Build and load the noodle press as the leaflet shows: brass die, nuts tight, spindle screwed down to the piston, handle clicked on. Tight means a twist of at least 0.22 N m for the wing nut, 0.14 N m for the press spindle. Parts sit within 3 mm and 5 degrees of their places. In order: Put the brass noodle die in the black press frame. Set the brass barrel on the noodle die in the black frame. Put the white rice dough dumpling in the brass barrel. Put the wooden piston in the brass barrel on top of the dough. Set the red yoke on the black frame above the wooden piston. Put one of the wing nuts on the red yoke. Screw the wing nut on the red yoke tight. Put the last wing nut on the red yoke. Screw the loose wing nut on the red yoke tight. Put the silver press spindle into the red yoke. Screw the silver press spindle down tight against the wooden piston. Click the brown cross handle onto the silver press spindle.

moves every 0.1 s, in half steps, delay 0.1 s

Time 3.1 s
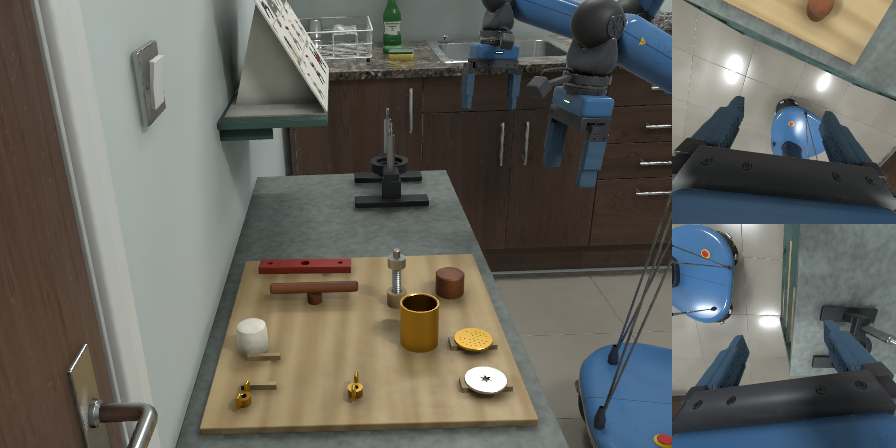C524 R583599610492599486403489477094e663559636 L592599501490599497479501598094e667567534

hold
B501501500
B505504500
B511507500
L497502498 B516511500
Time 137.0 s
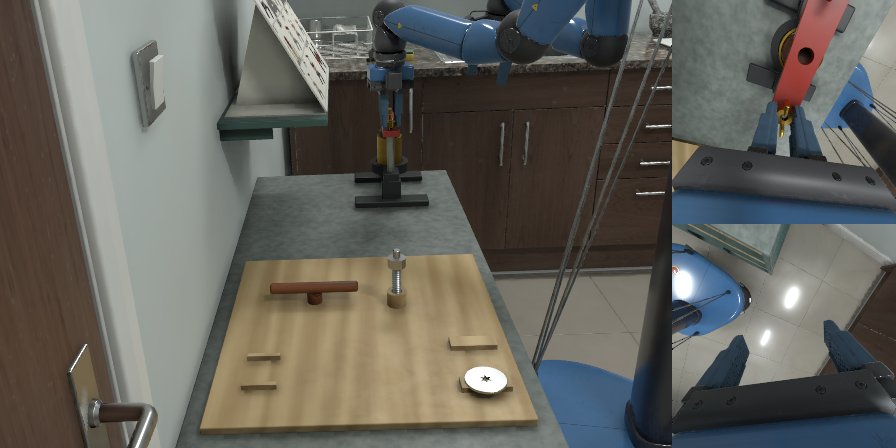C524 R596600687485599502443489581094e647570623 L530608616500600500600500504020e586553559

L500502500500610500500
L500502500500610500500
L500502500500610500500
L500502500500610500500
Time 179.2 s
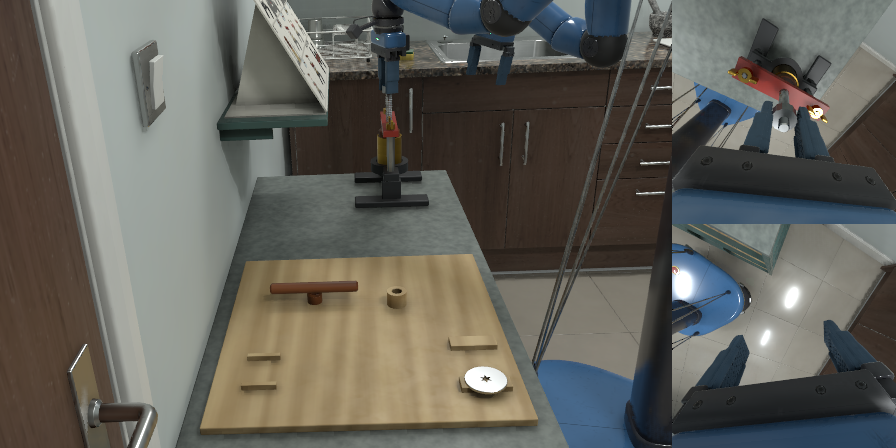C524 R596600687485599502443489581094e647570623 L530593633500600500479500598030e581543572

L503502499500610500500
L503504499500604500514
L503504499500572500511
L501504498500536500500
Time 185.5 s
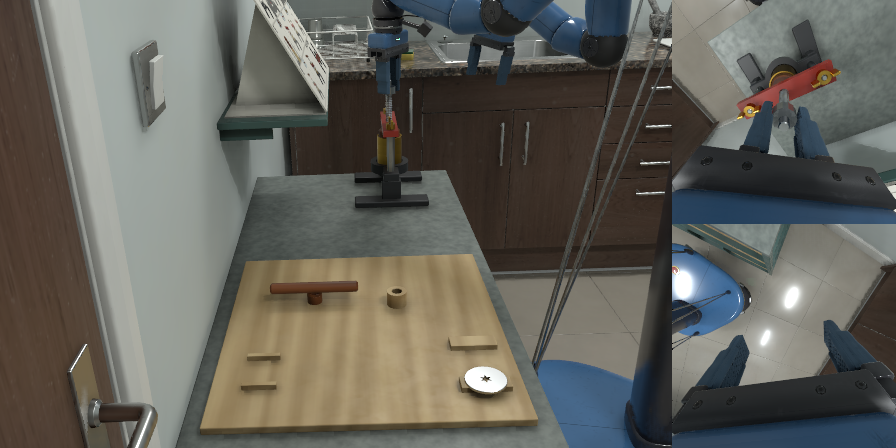C524 R596600687485599502443489581094e647570623 L530593633500600500431500427030e581543572

L500500500500610500500
L500500500500608500500
L500500500500608500500
L500500500500610500500
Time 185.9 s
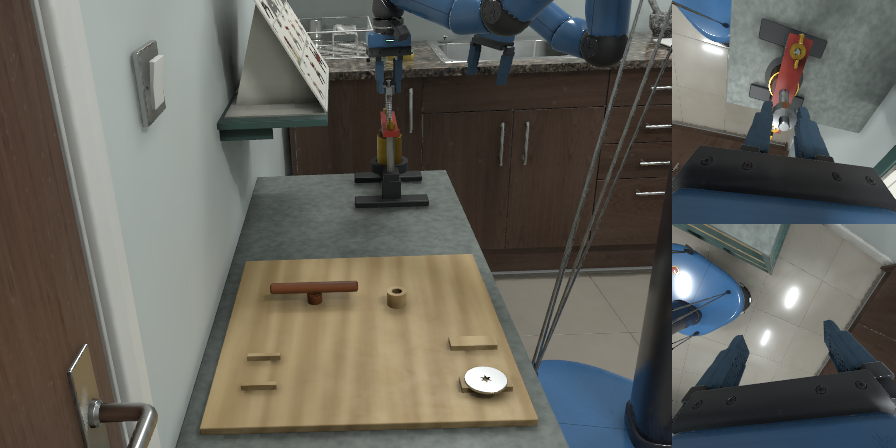C524 R596600687485599502443489581094e647570623 L530593633500600500400500501030e581543572

L500500500500610500500
L500500500500610500500
L500500500500608500500
L500500500500608500500
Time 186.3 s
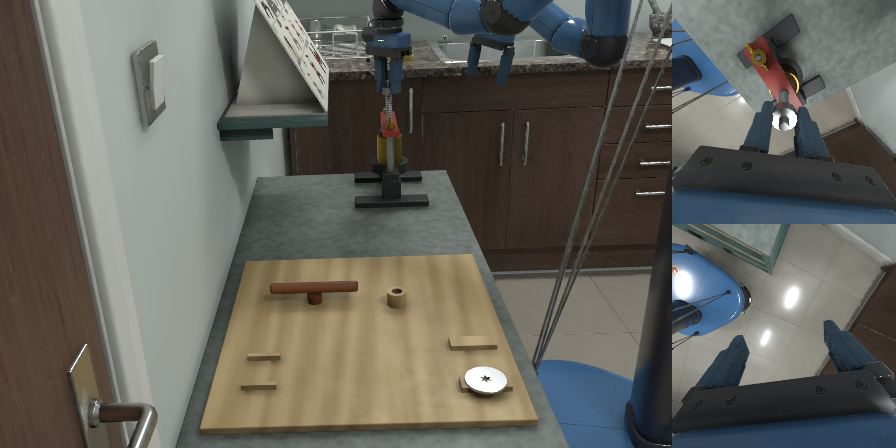C524 R596600687485599502443489581094e647570623 L530593633500600500434500575030e581543572

L500500500500610500500
L500500500500610500500
L500500500500608500500
L500500500500602500514
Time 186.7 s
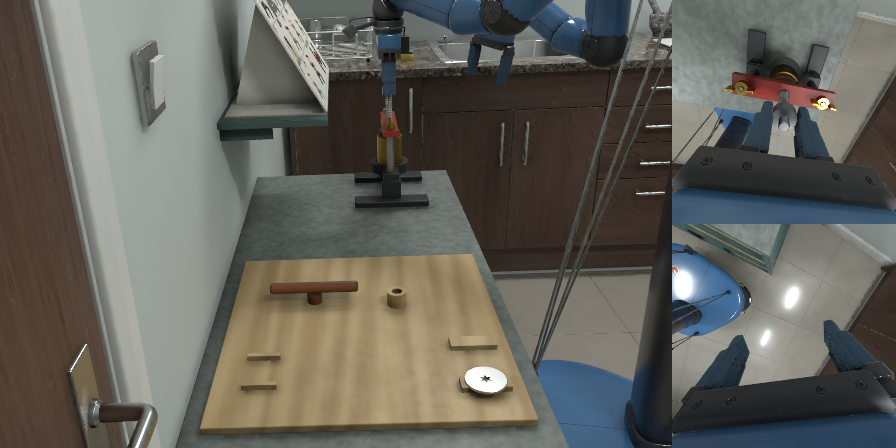C524 R596600687485599502443489581094e647570623 L530593633500600500511500599030e581543572

L500500500500572500511
L500500500500538500500
L500500500500516500500
hold
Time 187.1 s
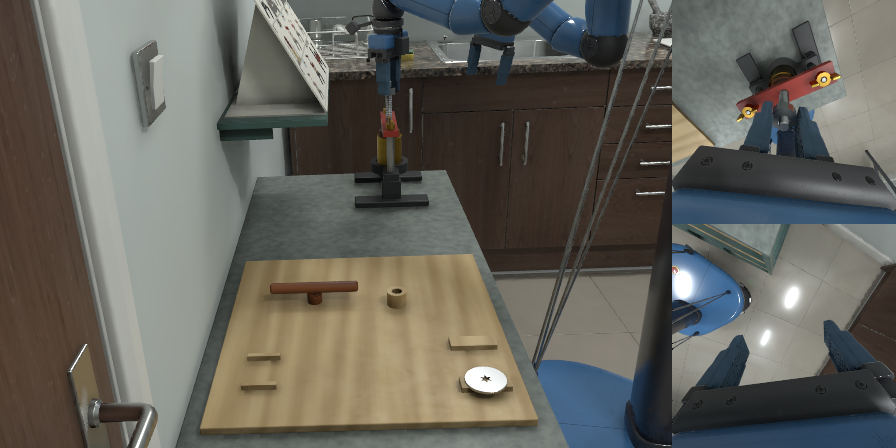C524 R596600687485599502443489581094e647570623 L530594633500600500561500579030e581543572

hold
hold
L501498498
hold
hold
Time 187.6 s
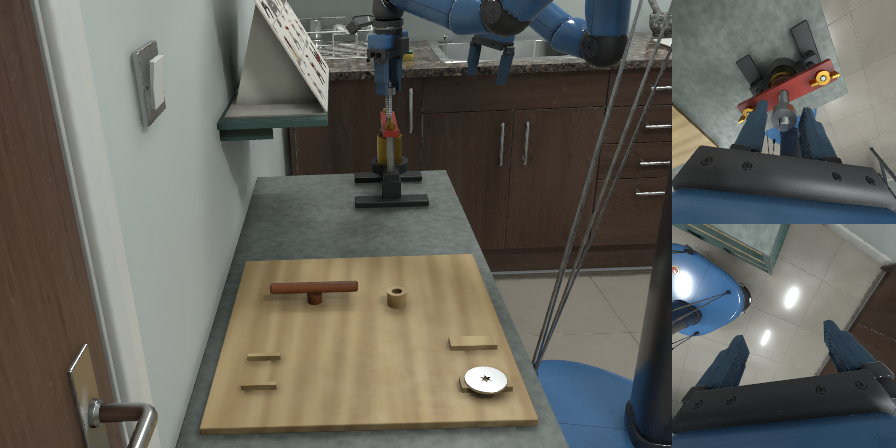C524 R596600687485599502443489581094e647570623 L530593633500600500563500578041e581543572

hold
L500500500500454500500
L500500500500408500500
L500500500500392500500
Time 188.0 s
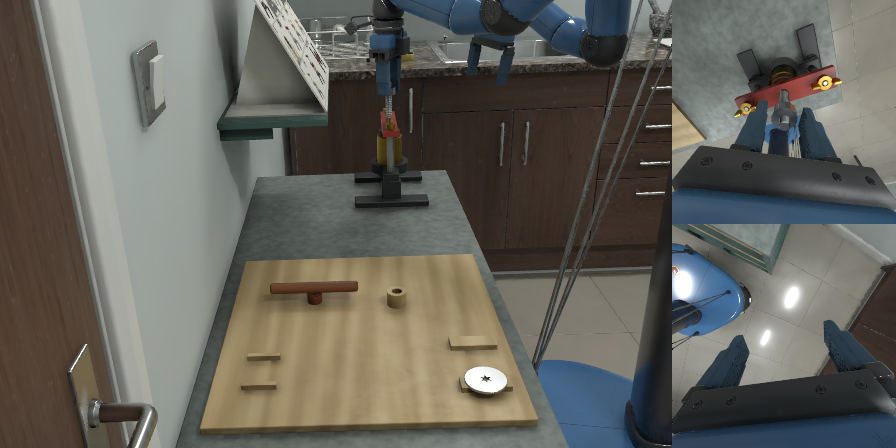C524 R596600687485599502443489581094e647570623 L530594633500600500542500591041e581543572

L500500500500390500500
L500498500500392500500
L500498500500392500500
L500500500500390500500
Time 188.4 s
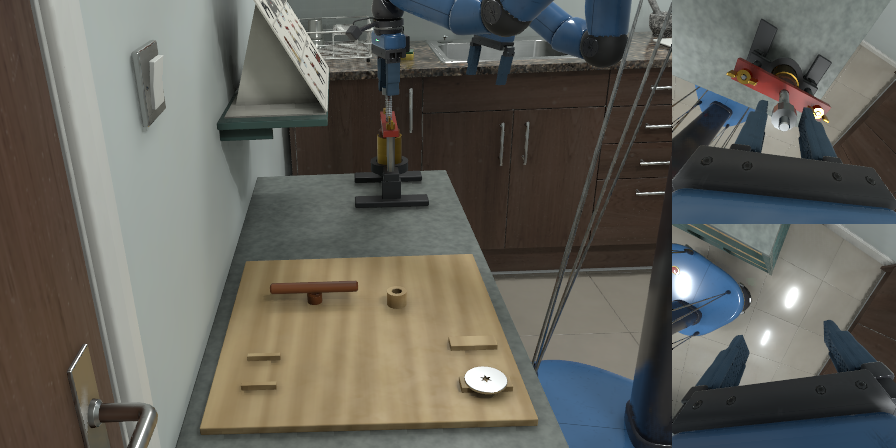C524 R596600687485599502443489581094e647570623 L530593633500600500462500593041e581543572

L500500500500390500500
L501500498500392500500
L503500499500392500500
L502500501500390500500
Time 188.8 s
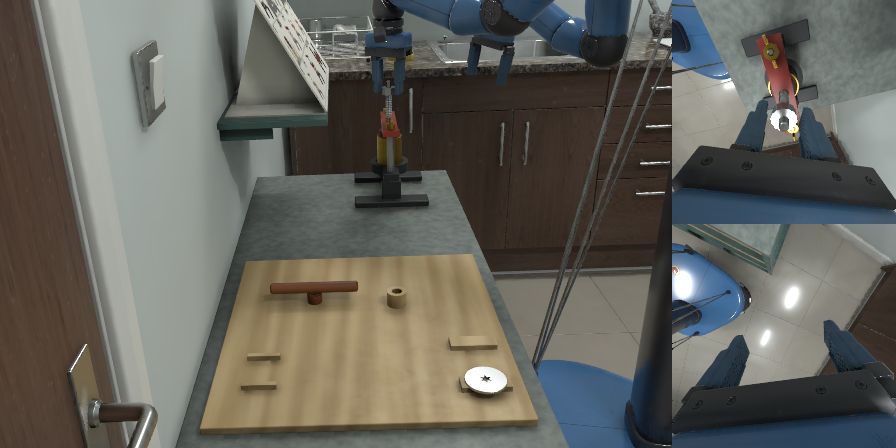C524 R596600687485599502443489581094e647570623 L530594633500600500406500535041e581543572

L500498500500390500500
L500498500500392500500
L500498500500392500500
L500500500500390500500
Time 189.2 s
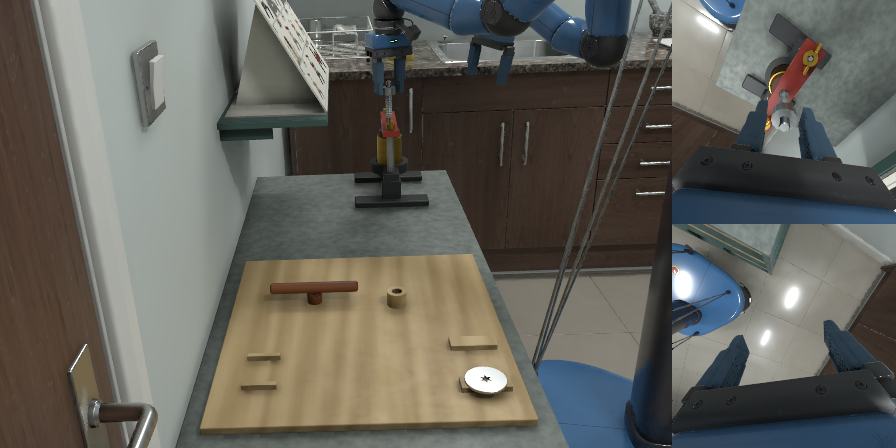C524 R596600687485599502443489581094e647570623 L530594633500600500411500454041e582543572

L500500500500392500500
L500500500500392500500
L500498500500390500500
L500500500500390500500
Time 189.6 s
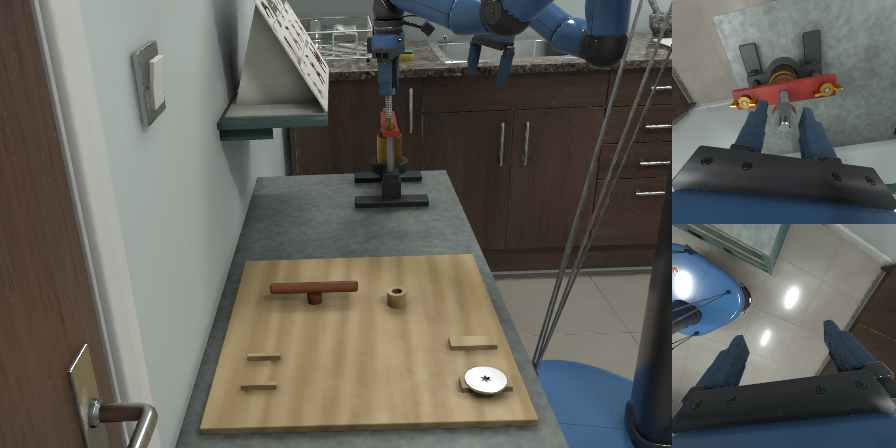C524 R596600687485599502443489581094e647570623 L530594633500600500474500403041e581543572

L501500498500392500500
L501500498500392500500
L500500500502390501500
L500498500502390501500
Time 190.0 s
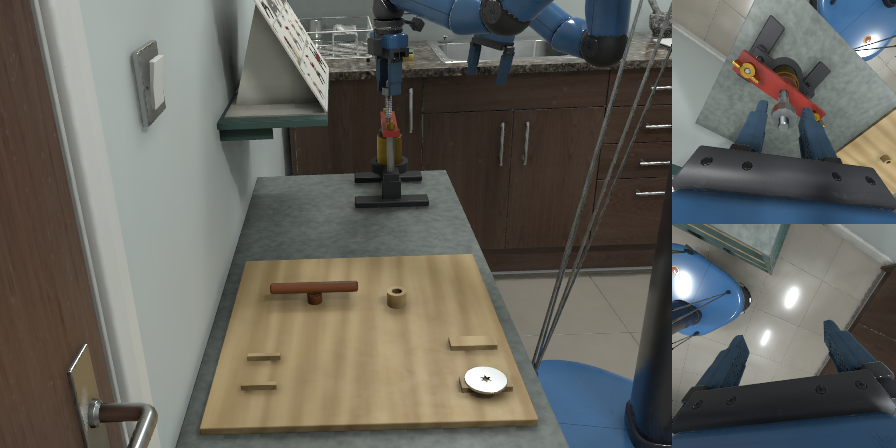C524 R596600687485599502443489581094e647570623 L530594633500600500554500416041e581543572

L500498500500392500500
L500500500500392500500
L500500500500392500500
L501500498500392500500
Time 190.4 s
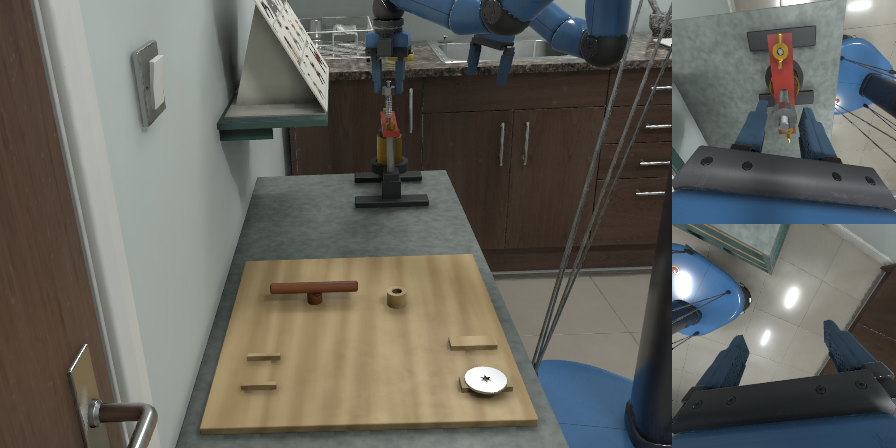C524 R596600687485599502443489581094e647570623 L530594633500600500598500482041e581543572

L500498500500396500480
L500500500500428500500
L500500500502462501500
hold
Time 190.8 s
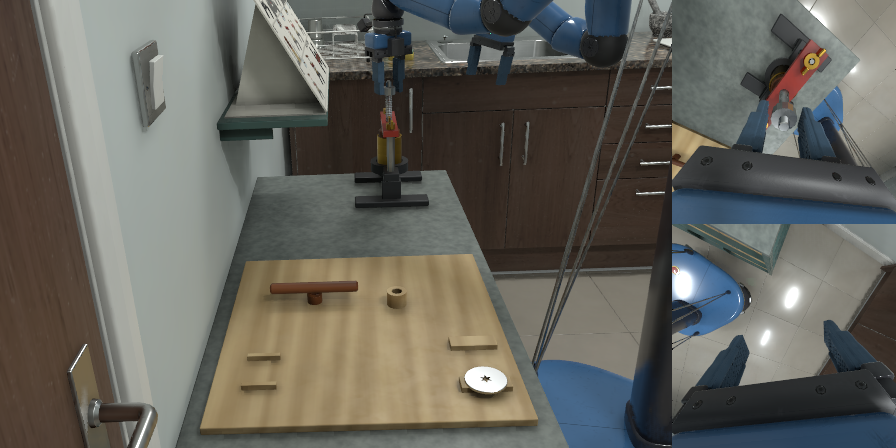C524 R596600687485599502443489581094e647570623 L530593633500600500590500544031e581543572

L501500498500496500500
hold
hold
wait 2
L500500500500546500500
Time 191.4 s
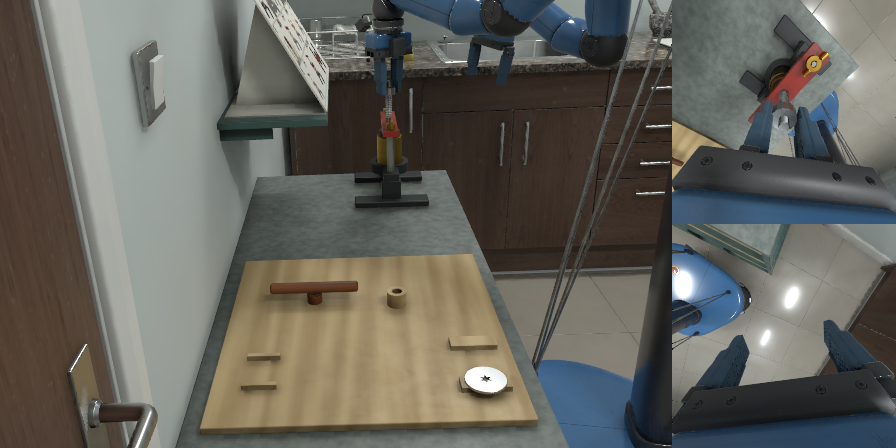C524 R596600687485599502443489581094e647570623 L530593633500600500588500548030e581543572

L500500500500594500500
L501500498500608500500
L501500498500608500500
L501500498500608500500
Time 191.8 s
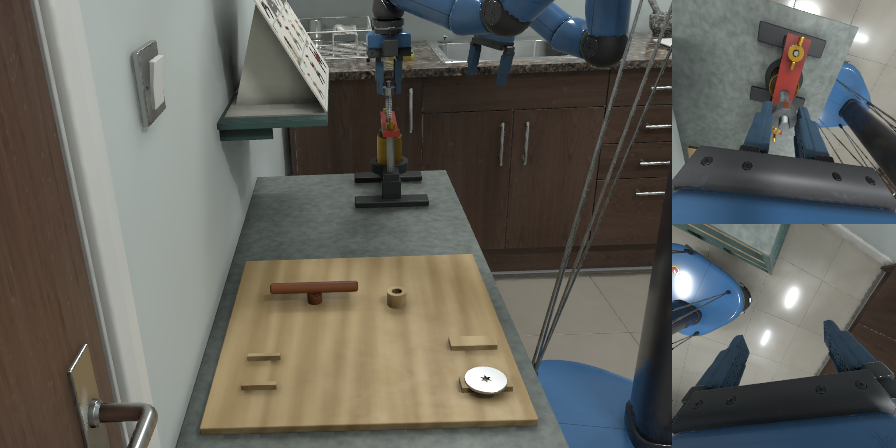C524 R596600687485599502443489581094e647570623 L530594633500600500600500495030e581543572

L501500498500610500500
L500500500499610502500
L500500500499608502500
L500500500500608500500
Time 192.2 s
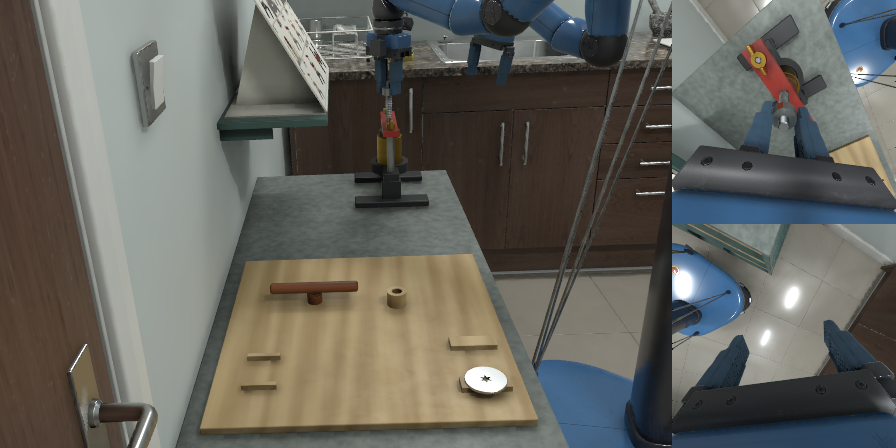C524 R596600687485599502443489581094e647570623 L530594633500600500564500423030e581543572

L500500500500610500500
L500500500500610500500
L500500500500610500500
L500500500500610500500
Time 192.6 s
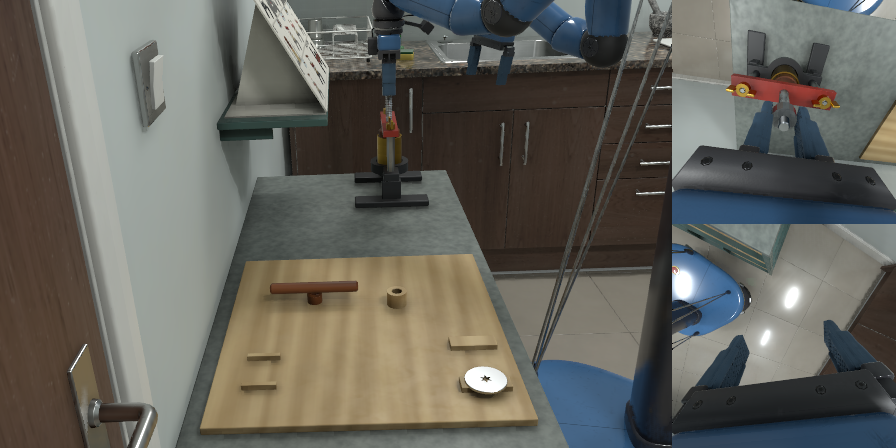C524 R596600687485599502443489581094e647570623 L530594633500600500486500401030e581543572

L500500500500608500500
L500500500500608500500
L500500500500610500500
L500500500500608500500
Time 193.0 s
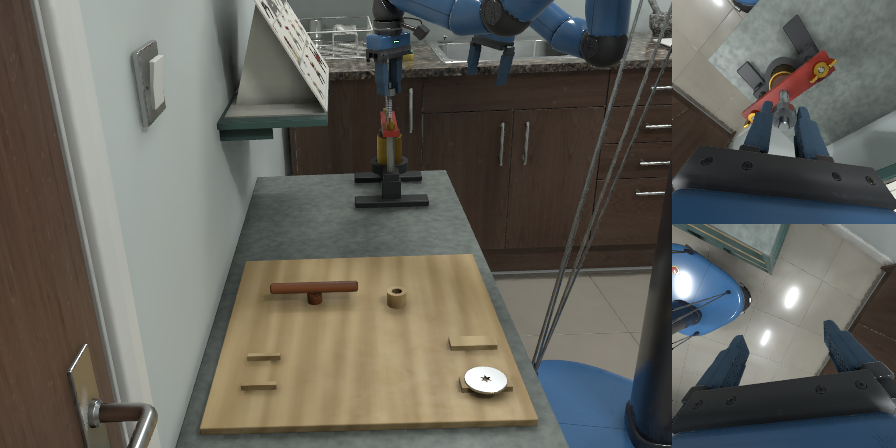C524 R596600687485599502443489581094e647570623 L530594633500600500418500443030e581543572

L500500500500608500500
L500500500500610500500
L500500500500610500500
L500500500500610500500
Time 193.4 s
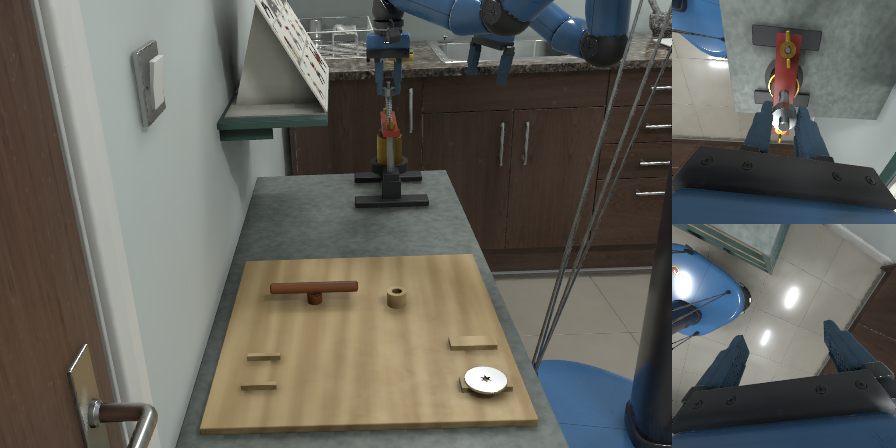C524 R596600687485599502443489581094e647570623 L530594633500600500402500522030e581543572

L500500500500608500500
L500500500500608500500
L500500500500610500500
L500500500500610500500
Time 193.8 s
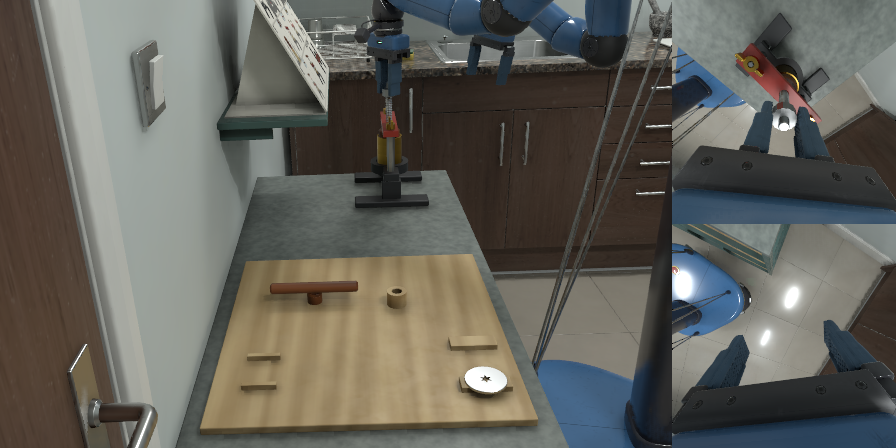C524 R596600687485599502443489581094e647570623 L530594633500600500450500587030e581543572

L500500500500608500500
L501500498500608500500
L501500498500604500515
L500500500500572500511
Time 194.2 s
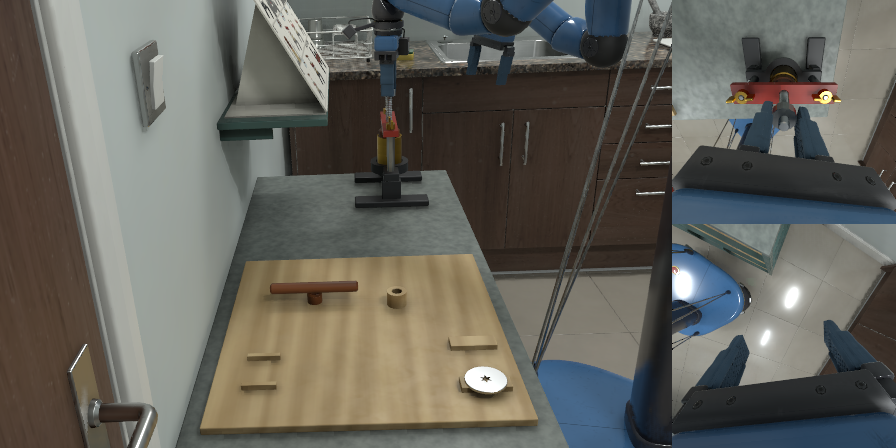C524 R596600687485599502443489581094e647570623 L530594633500600500530500595030e581543572

L500500500500538500500
hold
L500500500500504500500
hold
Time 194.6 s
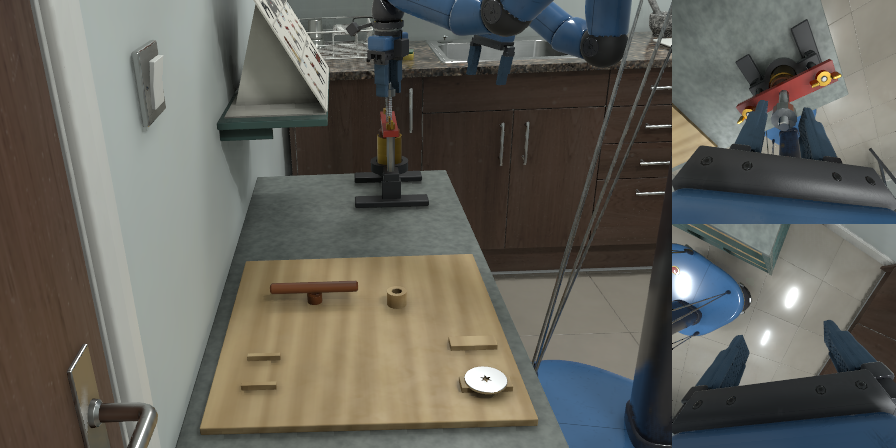C524 R596600687485599502443489581094e647570623 L530594633500600500562500578041e581543572

hold
hold
hold
L501498498500454500500
L501498498500408500500
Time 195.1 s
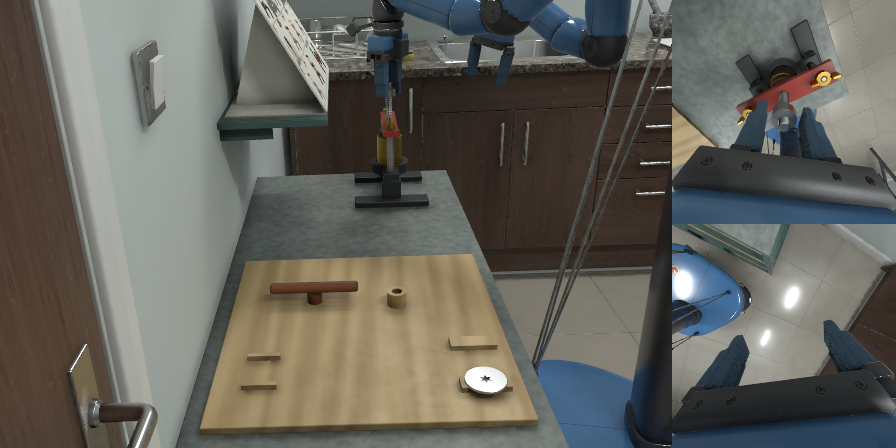C524 R596600687485599502443489581094e647570623 L530595633500600500563500578041e581543572

L500500500500392500500
L500500500500392500500
L500500500500390500500
L500500500500390500500
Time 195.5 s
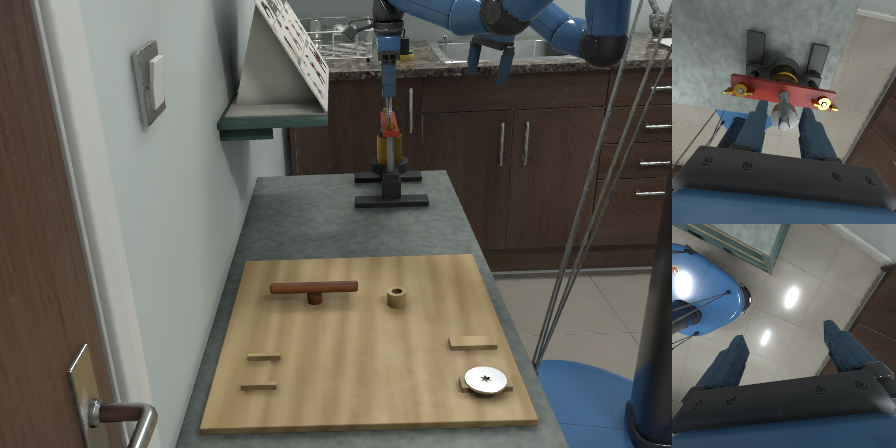C524 R596600687485599502443489581094e647570623 L530594633500600500492500600041e581543572

L501500498500392500500
L501498498500392500500
L500498500500390500500
L500500500500392500500
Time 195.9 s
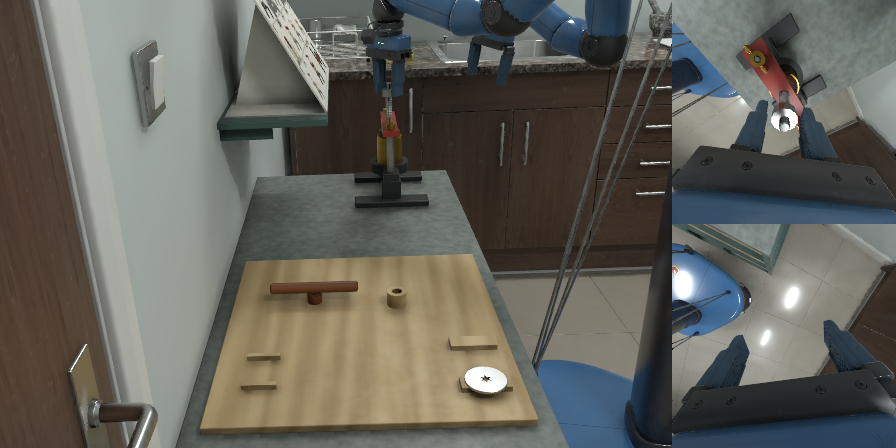C524 R596600687485599502443489581094e647570623 L530594633500600500421500561041e581543572

L502500501500392500500
L502500501500390500500
L500498500500390500500
L500498500500392500500
